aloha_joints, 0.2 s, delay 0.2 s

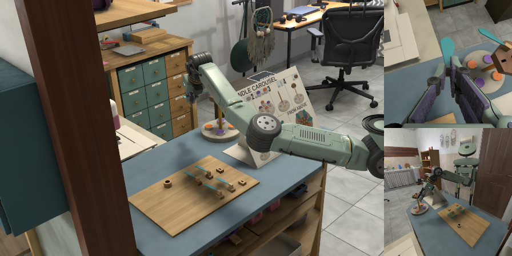R joints -17 101 69 60 87 76 5, 921 -262 222, 38 -48 -79, -78 -63 1, 7. Torso joints 613. Base. Camera 397 1174 883, 31 -83 -46, -95 -31 -7
[-0.288, 1.762, 1.204, 1.053, 1.514, 1.322, 0.080, 0.06, 0.613, 0.000, 0.000, 0.000]

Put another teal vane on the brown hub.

[-0.089, 1.832, 1.205, 0.881, 1.488, 1.348, 0.153, 0.00, 0.613, 0.000, 0.000, 0.000]
